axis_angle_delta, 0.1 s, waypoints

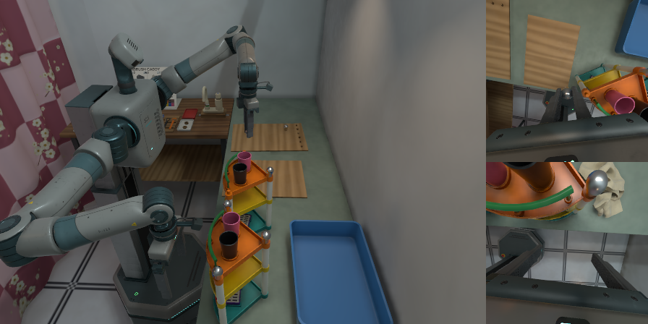R 384 -580 256, 0 0 -100, 0 -100 0, 128. L 518 57 350, 0 1 -100, 41 -91 -1, 26. Base. Camera 668 -1091 1031, -12 80 -59, 99 14 -2

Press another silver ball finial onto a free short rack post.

right position: 0.0 0.0 0.0; rotation: -0.04 -0.99 0.15 0.1
left position: -1.0 -6.1 0.9; rotation: -0.73 -0.17 0.66 0.4; gripper: 0.0
base: 0.0 0.0 0.0
